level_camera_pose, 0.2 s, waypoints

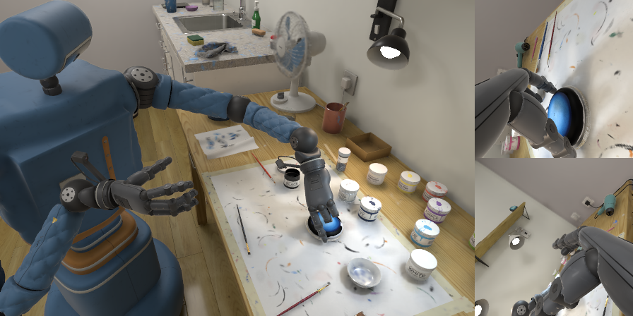R -131 402 494, 84 -14 52, 52 -3 -85, 96, tips 17 -13 122, 29 106 124, 6 107 125, -18 107 121. L 230 607 550, 47 87 -14, 18 6 98, 63, tips 16 7 124, 28 -100 125, 6 -45 64, -14 -43 57. Camera 1384, -1 59 81, 100 1 0
R467600373584486552552497415096t500500500i500500500m500500500r500500500 L557652387547587486518506598063t500500500i500500500m500500500r500500500

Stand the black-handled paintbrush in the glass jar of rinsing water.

L557652387547587486518506598069t500505498i501496499m500502508r500503507
